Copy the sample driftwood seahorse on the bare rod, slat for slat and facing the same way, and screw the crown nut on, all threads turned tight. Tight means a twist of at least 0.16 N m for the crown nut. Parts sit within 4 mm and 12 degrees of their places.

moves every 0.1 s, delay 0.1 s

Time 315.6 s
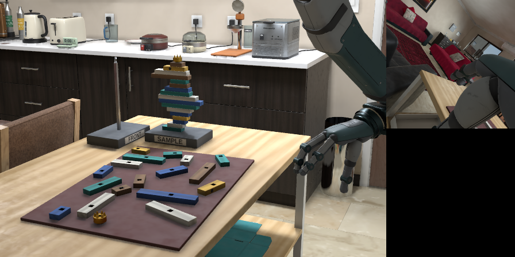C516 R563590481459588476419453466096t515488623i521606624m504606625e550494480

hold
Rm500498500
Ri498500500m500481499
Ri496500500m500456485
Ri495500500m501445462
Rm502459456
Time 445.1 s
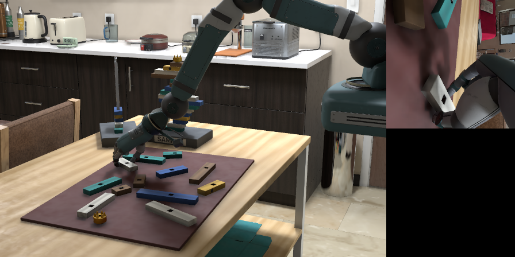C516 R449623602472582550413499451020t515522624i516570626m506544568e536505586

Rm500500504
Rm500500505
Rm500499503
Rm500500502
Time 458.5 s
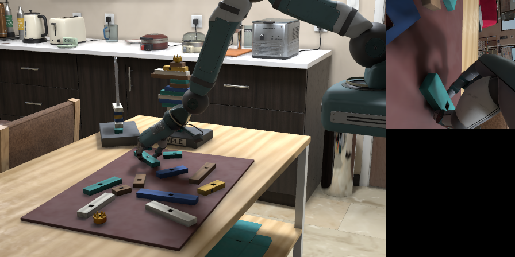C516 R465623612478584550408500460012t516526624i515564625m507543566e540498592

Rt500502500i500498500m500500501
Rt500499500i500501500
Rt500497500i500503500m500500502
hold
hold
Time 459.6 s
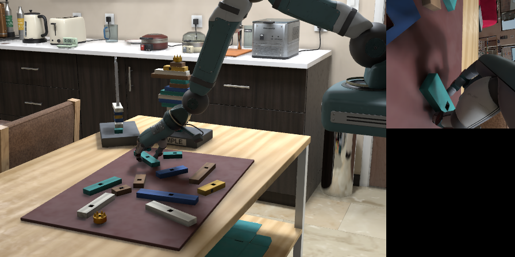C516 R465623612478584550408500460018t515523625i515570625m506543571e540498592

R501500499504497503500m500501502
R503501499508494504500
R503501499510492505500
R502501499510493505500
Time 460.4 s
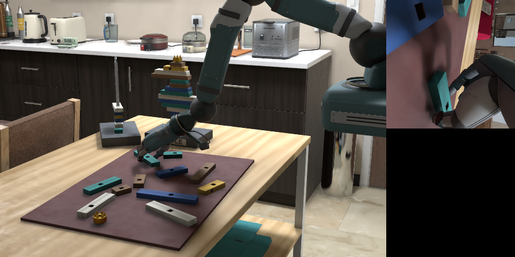C516 R466623612465573559414500450019t515523625i515571625m506544574e539500591

Rt500506499i500496500
hold
Rt500506500i500496500
Rt500501500i500496500
Rt500505499i501494499m500500499
Rt501513496i502486496m500500497
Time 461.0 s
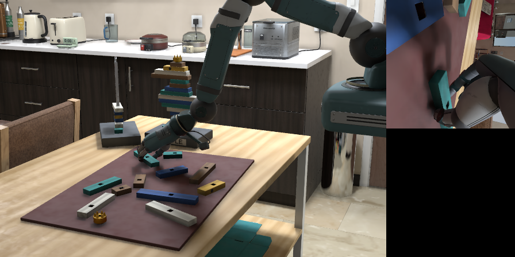C516 R466623612465573559414500450013t515527625i515568625m506544574e539500591

Rt502520493i503481493
Rm500500497
R500494501t501520494i502481494m500500497
R501483503m500500497
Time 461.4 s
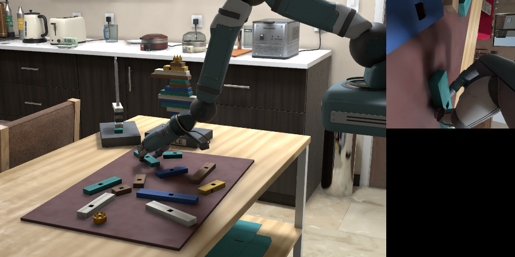C516 R466623612465573559414500450011t516529624i516566625m506544571e539500591

R502470508500501500500t502520494m500500497
R503460514500502500500
R502454520500504500500t502519494m500500497
R501449526500505500500
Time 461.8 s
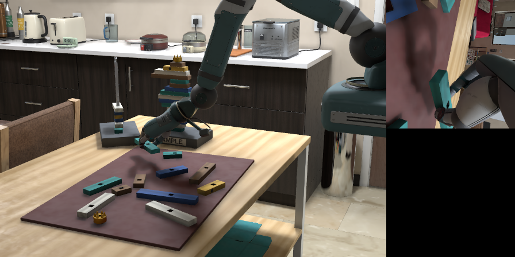C516 R466609616467573560412500452011t515529624i515566625m506544567e547487592

R498448531500505500500m500500497
R495449535500506500500
R491451537500506500500
R488453538500506500500m500501498
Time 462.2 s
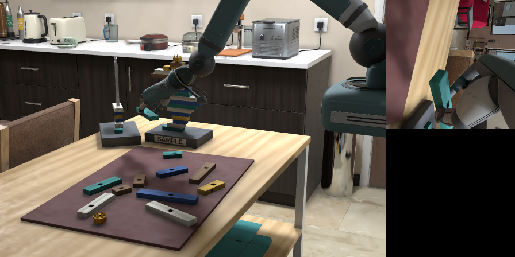C516 R465589627471573562409499458011t515529624i515566625m506544564e555477594

R484454540500505500500
R481457541500505500500
R478460542500505500500
R475462542500504500500
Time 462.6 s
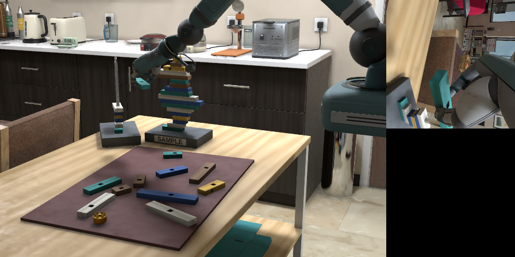C516 R459569644476573564406500466011t515529624i515566625m506545562e561473597

R472465542501504500500
R470469543501504500500
R469474541500504501500
R470479538500503501500
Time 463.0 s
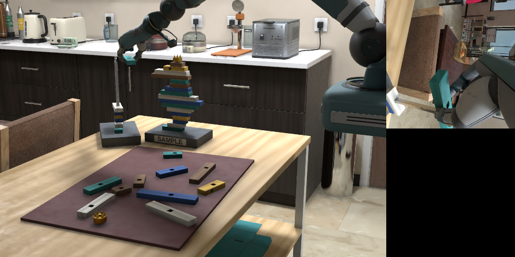C516 R446554663481573565404500472011t515529624i515566625m506545562e557480603

R475489531501502501500
R481501522
R487505514
hold
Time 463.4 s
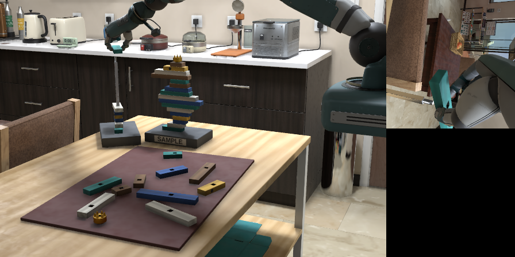C516 R436549676483573566403500476011t515529624i515566625m506545562e549494610

hold
hold
R500500500500500500500
hold
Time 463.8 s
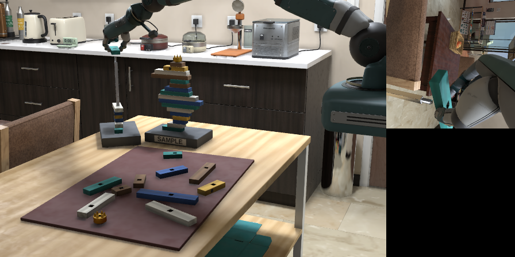C516 R434550678483573567403500476011t515529624i515566625m506545562e548497611

hold
R501503500
R501506500501500501500
R500510500
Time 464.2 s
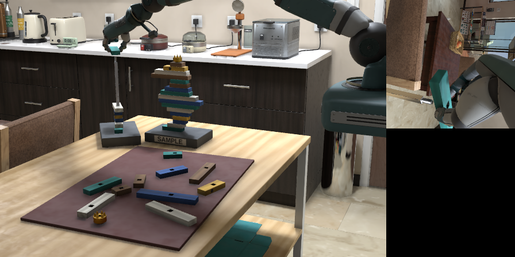C516 R434550678483573566403500476011t515529624i515566625m506545562e548497611

R500512500
R500515500
R500515500
R500514500
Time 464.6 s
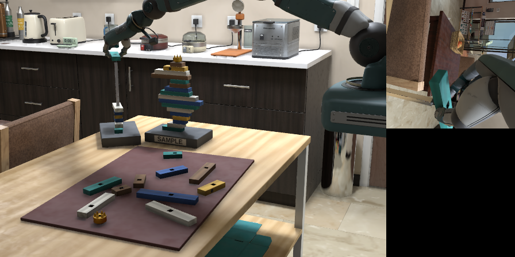C516 R434557678483572567403499476011t515529624i515566625m506545562e547498612

R500512500t501519494
R500507500
hold
hold
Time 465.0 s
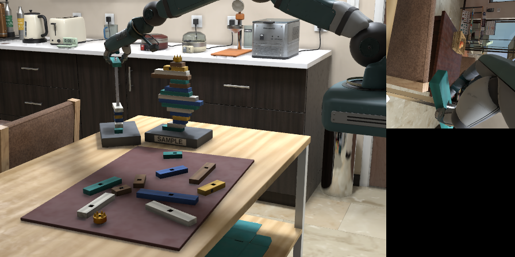C516 R434560678483572567403499476011t515529624i515566625m506545562e546499612

R500500500
R500504500
R500522500
R500542499
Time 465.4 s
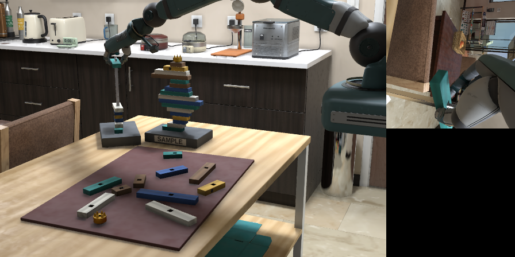C516 R434562678482572567403499476011t515529624i515566625m506545562e546500612

R499552500
R500552500
R500552499
R500550499
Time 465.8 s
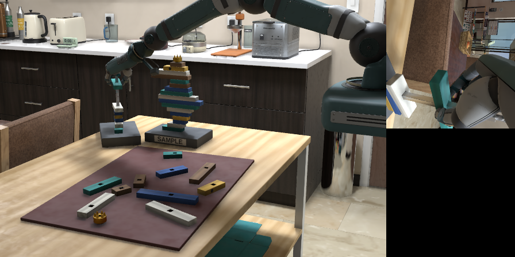C516 R435584678483572567403499476011t515529624i515566625m506545562e542511614

R500533500
R500514500
hold
hold
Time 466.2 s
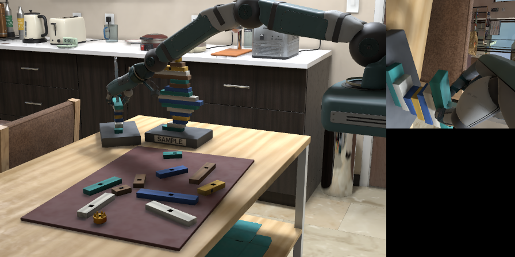C516 R434596678482572567403499476011t515529624i515566625m506545562e541517615

hold
Rt501510498i502490498
Rt501500500i500500501
Rt500498500i500502500
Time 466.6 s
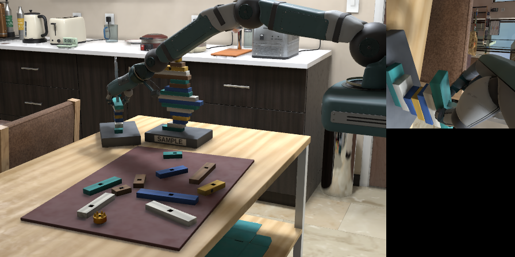C516 R434596678482572567403499476012t514528624i515567626m506545562e541517615

Rt500496500i500504500
Rt500491500i500508499m500499503
Rt500491500i500508500m500499506
Rt500494500i500504500m500500507
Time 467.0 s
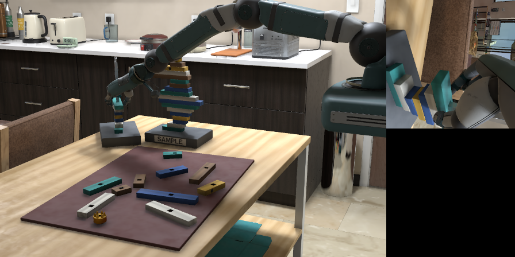C516 R434597678482572567403499476021t514522624i515573625m506544564e541517615

Rt501498500m500500506
Rm500500506
hold
R501496494500499500500m500500503
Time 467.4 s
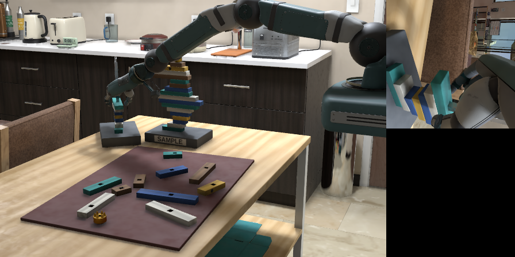C516 R434596678482572567403499476026t515519624i515575625m506544572e541517615

R503492485500498500500
R504488474500497500500
R504485464500496500500
R502485455499495499500
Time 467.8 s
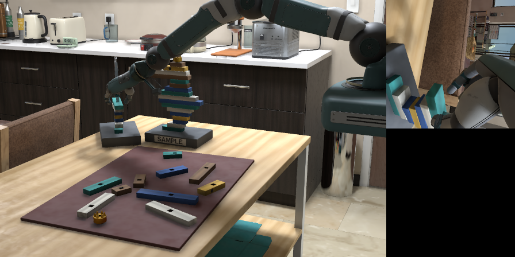C516 R436592667479572566404499471026t515519624i515575625m506544574e542507610

R499486448498494499500
R497489443498493499500
R496493441498493499500
R497496441498493499500
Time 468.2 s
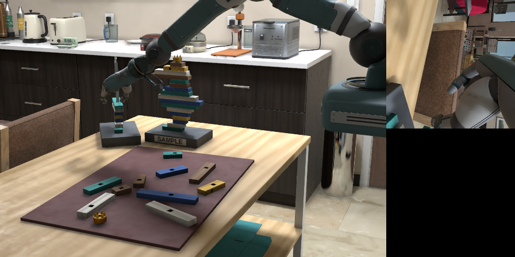C516 R435587643473574562408499462026t515519624i515575625m506544574e543496600

R498498440498493499500
R501501440497493498500
R505505440497493498500
R509506441498493499500
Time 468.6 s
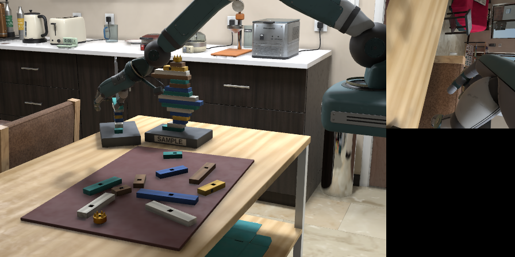C516 R435587620469576557412499453026t515519624i515575625m506544574e544491592

R514508442498493499500
R518509443497493498500
R521511445497493498500
R525512447498493498500
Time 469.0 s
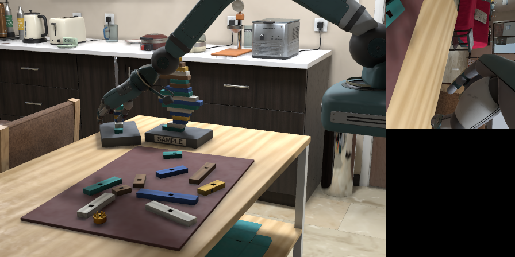C516 R443591592464579550418499443026t515519624i515575625m506544574e546485581

R529512448498493498500
R531513450498493498500
R533514452498493498500
R536516454498493498500
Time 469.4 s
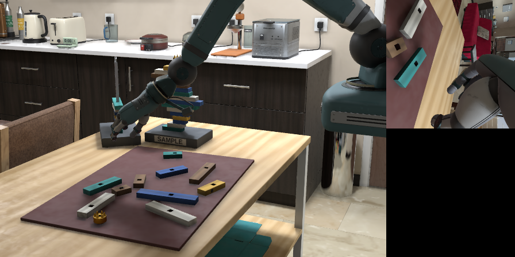C516 R457597571461581544425500434026t515519624i515575625m506544574e549481572

R538516455498492499500
R539517457499492499500
R539519459499492498500
R538520462498493498500
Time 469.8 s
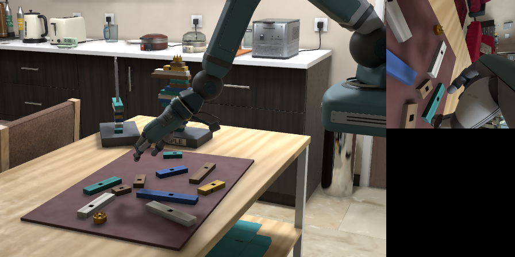C516 R471604555458582539432499427026t515519624i515575625m506544574e551480566

R534520467499493498500
R527520475499494499500
R518520483499496499500
R511516490
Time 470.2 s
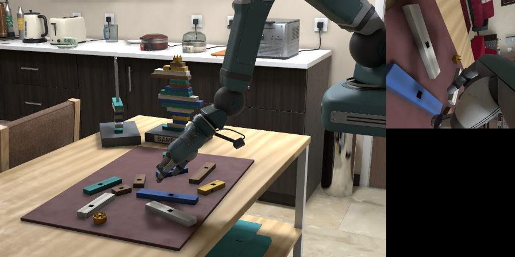C516 R485613542456583534439500421026t515519624i515575625m506544574e550482558

hold
R502501498
hold
hold
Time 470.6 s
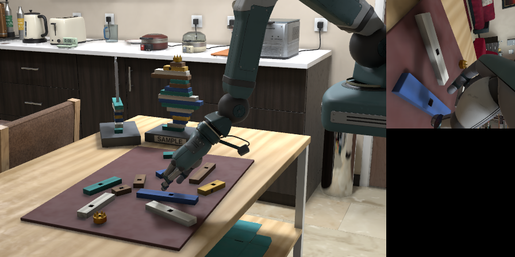C516 R487615540456584533440500420026t515519624i515575625m506544574e549485556

hold
R501509500
R502517500
R501518499
R500515499
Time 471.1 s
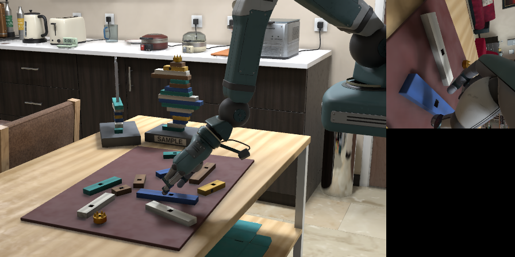C516 R487620540456584533440500420026t515519624i515575625m506544574e546490555

R501509500
hold
hold
hold
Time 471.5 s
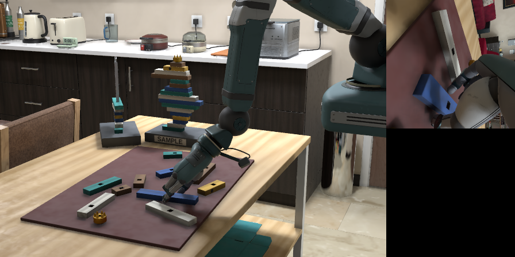C516 R487623540456584533440499420026t515519624i515575625m506544574e545492554

hold
Rt500505500i500495500
hold
Ri500495500
Rt500503500i500495500
Rt500503500
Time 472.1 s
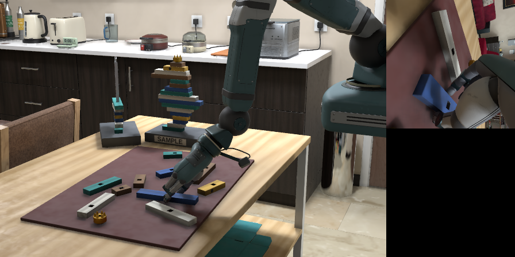C516 R487623540456584533440499420019t515523624i515571625m506544574e545492554

Rt500503500i500497500
Ri501496499
Rt501509498i502489497m500500498
Rt501515496i502484495m500500497
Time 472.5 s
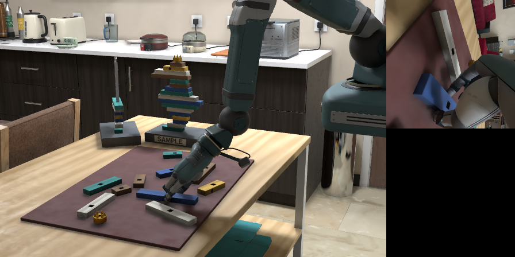C516 R487623540456584533440499420016t515525624i515567625m507544574e545492554

R500500500501499501500t501514496i501487496m500500497
Ri501488497m500500497
Rt501512497i502489497m500500497
Rt500511498m500500497
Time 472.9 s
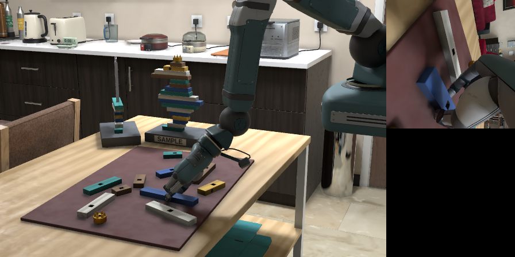C516 R487623540455583533441500420012t516527624i515565625m507544570e545492554

Rt500509498i502490497m500500497
Rt500508498i501491498m500500497
Rt500506499i500493499
Rt500502500i500498500m500500501
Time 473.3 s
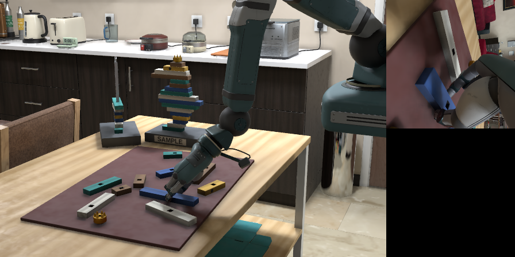C516 R487623540455583533441500420012t515527624i515565625m507544566e545492554

Rt500499500i500501500m500500502
Rt500498500i500503500
hold
hold
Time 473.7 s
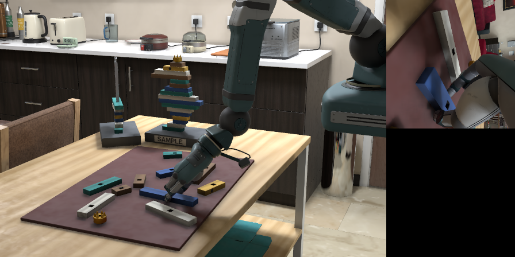C516 R487623540455583533441500420016t515525624i515568625m507544568e545492554

hold
Rt500499500m500500501
Ri500501500m500499503
Rt500498500i500502500m500499504
hold
Rm500500502
Ri500501500m499500502
R501500500501499501500
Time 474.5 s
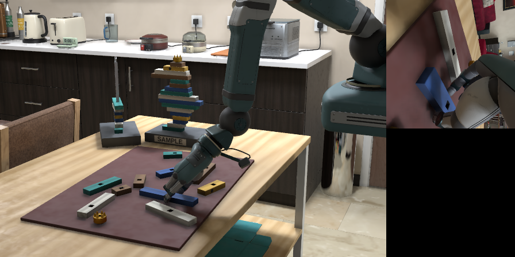C516 R487623540455583533441500420019t515523624i515570625m507543572e545492554

R501501500503496505500m500501502
R502502500506493509500
R503502500507491511500
R503501499507492511500
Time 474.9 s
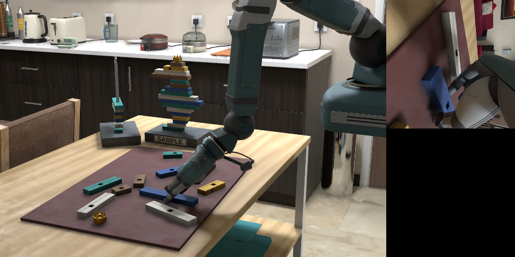C516 R488624540443575534448499414019t515523624i515571625m507544574e543495553

R501500500504495507500
hold
hold
R500500500
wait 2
Rt500504500i500495500
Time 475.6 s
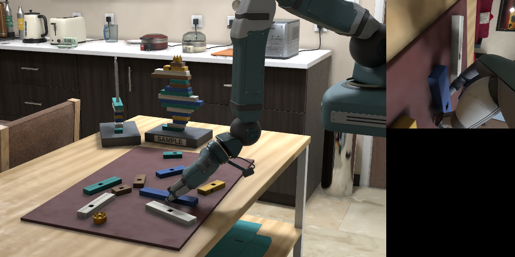C516 R488624540437570534452500412020t515523624i515571625m507544574e542496552

hold
Rt500504500i500495500
Rt500503500i500495500
Rt500502500i500497500
Rt500509498i501490497m500500498
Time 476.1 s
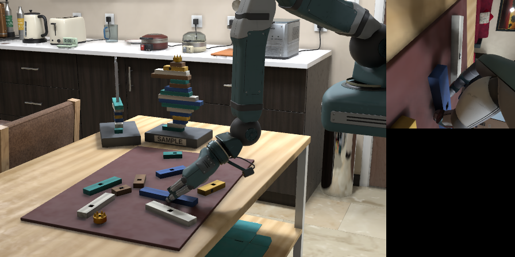C516 R488623540437570534452499412014t515526624i515566626m507544574e542496552

Rt501517495i502483494m500500497
Rt502520494i503481493m500500497
R499494503t502521494i503481494m500500497
R497484508500502500500m500500497
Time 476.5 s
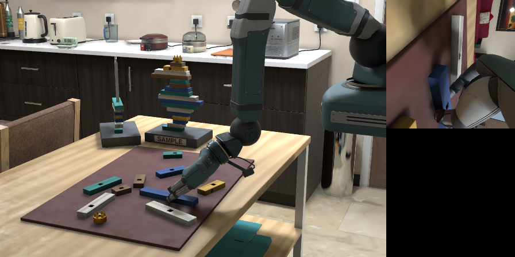C516 R487623540437570534452500412012t515527624i515564625m507544571e543496553

R494474517500504500500m500500497
R490468527500506500500m500500497
R486465536500508500500
R483463543500510500500m500500497
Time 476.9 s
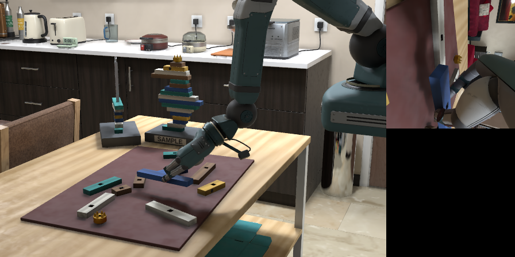C516 R483610551440570539444499417011t515528624i515565625m507544567e548484561

R481462547500511500500
R480463549500511500500m500500497
R480465550501511500500
R481466551501510500500
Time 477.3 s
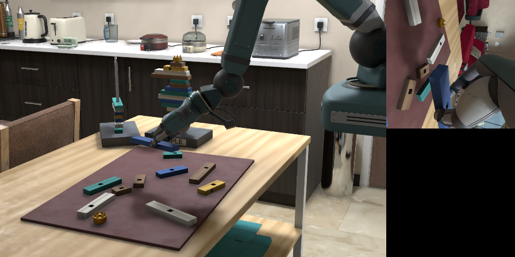C516 R476595569446570547433499425011t515528624i515565625m507544564e555476569

R480467552501510500500m500501498
R480468553500510500500
R480468553500510500500
R480468554500510500500
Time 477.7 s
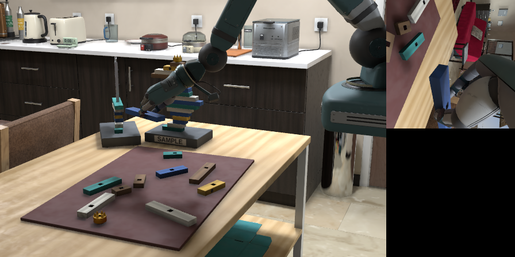C516 R467581591454570555423500436012t515528624i515565625m507545562e561470578

R480470554500510500500
R480470554500509500500
R480471554501509501500
R480472554501508501500
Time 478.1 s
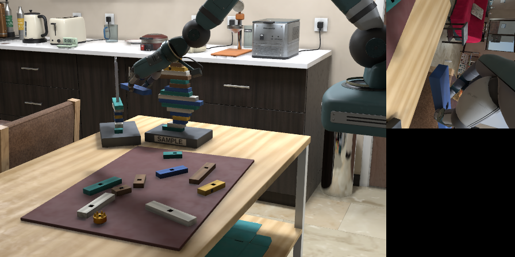C516 R459568614463570561415500448012t515528624i515565625m507545562e564468585

R480473554500508500500
R479474555500508500500
R479475555501507500500
R479476555501507501500
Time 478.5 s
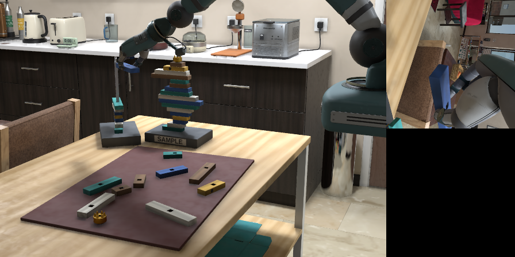C516 R449556637470570565409500459012t515528624i515565625m507545562e562471592

R479478556500507501500
R479480557500507500500
R480485555501506500500
R481492550501505501500
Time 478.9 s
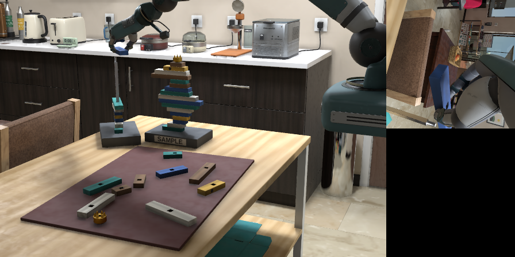C516 R439546665478570568405500469012t515528624i515565625m507545562e554483604

R485502539501504501500
R490512526501503501500
R494514514
R498507505
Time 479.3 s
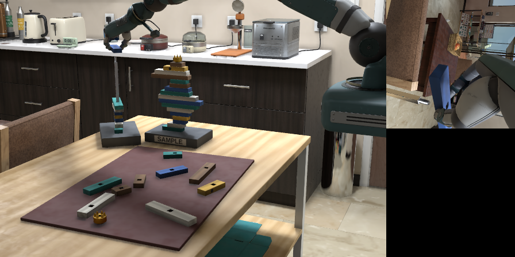C516 R434550677481570569404500473012t515528624i515565625m507545562e548495611

R500501501
hold
hold
R499503500
